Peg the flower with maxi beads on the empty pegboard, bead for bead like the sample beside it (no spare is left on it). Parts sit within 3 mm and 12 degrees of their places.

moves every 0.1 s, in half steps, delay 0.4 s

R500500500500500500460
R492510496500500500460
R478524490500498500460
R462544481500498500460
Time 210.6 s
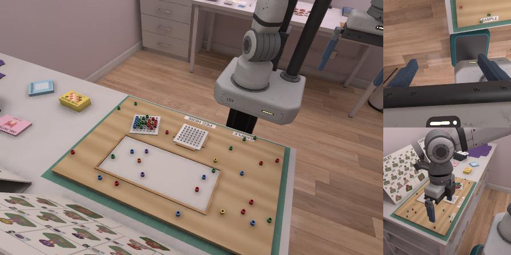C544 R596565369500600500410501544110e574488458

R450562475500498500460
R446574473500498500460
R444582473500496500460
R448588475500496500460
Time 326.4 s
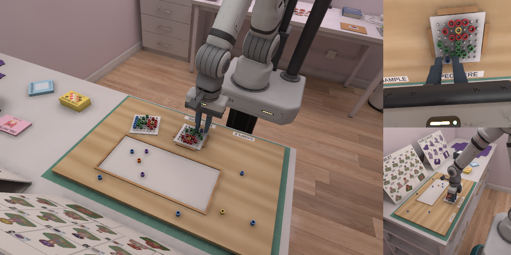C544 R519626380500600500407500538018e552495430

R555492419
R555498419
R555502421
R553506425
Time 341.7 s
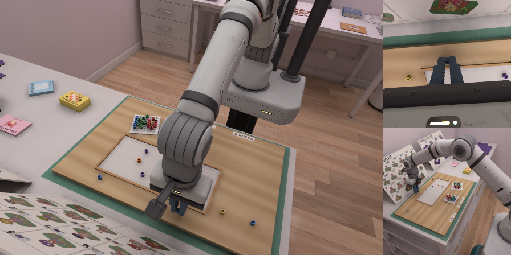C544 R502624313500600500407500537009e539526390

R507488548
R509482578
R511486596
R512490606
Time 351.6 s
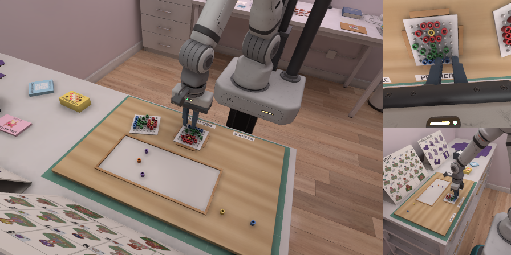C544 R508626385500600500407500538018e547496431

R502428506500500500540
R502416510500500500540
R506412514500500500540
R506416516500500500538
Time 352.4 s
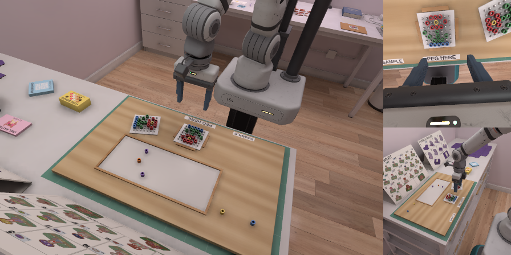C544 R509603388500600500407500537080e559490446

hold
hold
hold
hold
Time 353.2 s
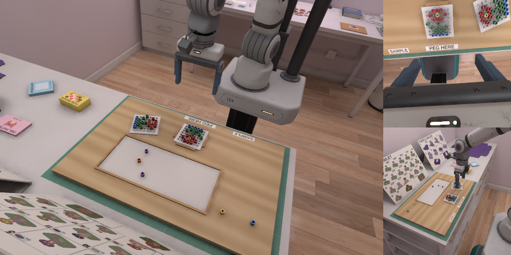C544 R510594390500600500407500537100e563489451

hold
hold
hold
hold
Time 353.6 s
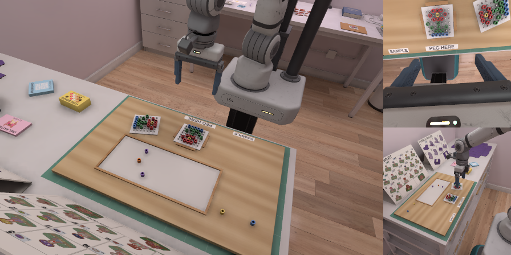C544 R510594390500600500407500537100e563489451

done
